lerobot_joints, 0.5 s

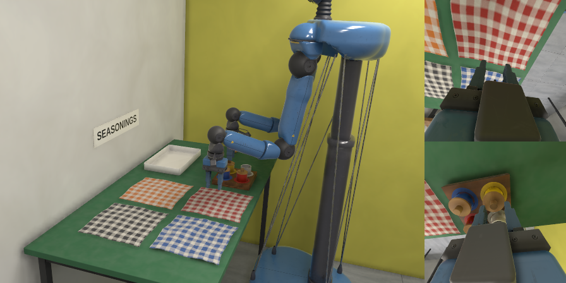R joints -35 7 100 0 -107 34, 408 12 908, 0 0 -100, 1 -100 0, 40. L joints 34 1 109 0 -111 -124, 376 417 922, 1 0 -100, -100 0 -1, 40. Torso joints 764. Base. Camera -33 1864 1614, 27 -91 -31, -95 -29 4
{"right_j1.pos": -34.7, "right_j2.pos": 7.5, "right_j3.pos": 99.5, "right_j4.pos": 0.1, "right_j5.pos": -106.8, "right_j6.pos": 34.2, "right_grip.pos": 43, "left_j1.pos": 34.3, "left_j2.pos": 1.5, "left_j3.pos": 109.5, "left_j4.pos": 0.2, "left_j5.pos": -110.7, "left_j6.pos": -124.2, "left_grip.pos": 43, "t1.pos": 764.1, "forward.pos": 0.0, "left.pos": 0.0, "turn_left.pos": 0.0}

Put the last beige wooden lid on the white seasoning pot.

{"right_j1.pos": -23.1, "right_j2.pos": 4.2, "right_j3.pos": 105.9, "right_j4.pos": -0.1, "right_j5.pos": -110.1, "right_j6.pos": 23.0, "right_grip.pos": 43, "left_j1.pos": 34.4, "left_j2.pos": 1.5, "left_j3.pos": 109.5, "left_j4.pos": 0.2, "left_j5.pos": -110.7, "left_j6.pos": -124.2, "left_grip.pos": 43, "t1.pos": 764.1, "forward.pos": 0.0, "left.pos": 0.0, "turn_left.pos": 0.0}
